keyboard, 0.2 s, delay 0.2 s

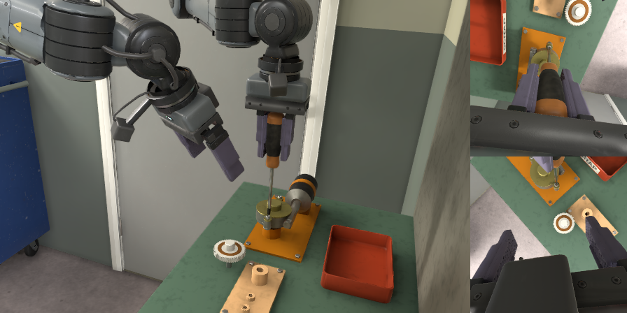R -22 258 590, 41 85 31, 61 0 -79, 94. L 77 259 636, 1 100 0, -95 1 31, 28. Base. Camera 461, 2 40 92, 100 -5 0

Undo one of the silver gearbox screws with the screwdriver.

L> s1 e24 x28
